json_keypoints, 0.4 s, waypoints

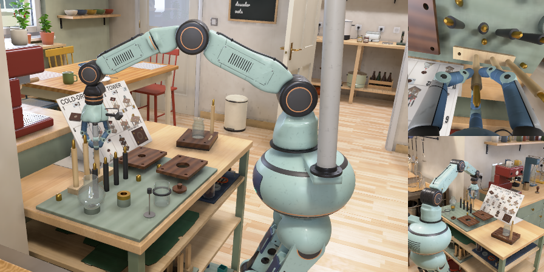R 647 -24 143, 0 0 -100, 69 72 0, 12, tips 0 -13 145, 13 7 145, -12 6 145. Base. Camera 262 1290 657, 1 -94 -33, -100 -3 4
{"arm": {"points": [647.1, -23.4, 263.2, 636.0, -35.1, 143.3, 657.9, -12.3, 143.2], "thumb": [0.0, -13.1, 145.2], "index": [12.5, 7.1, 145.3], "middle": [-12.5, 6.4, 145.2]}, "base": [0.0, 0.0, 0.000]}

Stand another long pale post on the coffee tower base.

{"arm": {"points": [636.3, -40.8, 300.3, 622.8, -54.2, 180.3, 649.5, -28.2, 180.2], "thumb": [0.0, 10.2, 130.6], "index": [-16.5, -9.7, 122.6], "middle": [17.6, -9.5, 122.3]}}
